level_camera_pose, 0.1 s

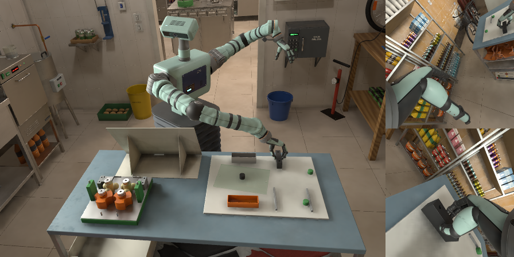R 339 956 1218, 10 97 -22, 99 -12 -11, 18, tips 13 23 104, 19 54 105, 5 54 105. L 479 674 1770, 0 100 0, -69 0 72, 81, tips 13 10 103, 18 -89 104, 3 -89 105. Base. Camera 1003, -5 53 85, 100 9 0
R585739555510597478599488489018t500500500i500500500m500500500 L620668693500600500431500572081t500500500i500500500m500500500 B500500500

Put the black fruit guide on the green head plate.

R585736554510597478599488489004t503525490i499489496m499488495
